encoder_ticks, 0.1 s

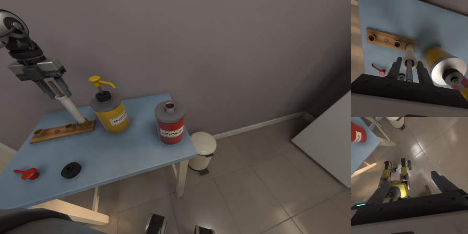R joints 141 59 -84 122 -38 114 -108, 231 -219 375, 0 0 -100, 6 -100 0, 110. L joints 109 79 -97 81 -88 102 -149, 402 526 194, 0 0 -100, 50 -87 0, 40. Torso joints 386. Base. Camera 120 17 443, 70 15 -70, 21 -98 0
3648,2717,1089,3433,1615,3341,824,110,3294,2952,940,2965,1043,3211,350,40,386,0,0,2048

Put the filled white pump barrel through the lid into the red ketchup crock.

3648,2717,1089,3434,1615,3341,824,110,3338,2924,979,2932,1038,3294,370,35,386,0,0,2048
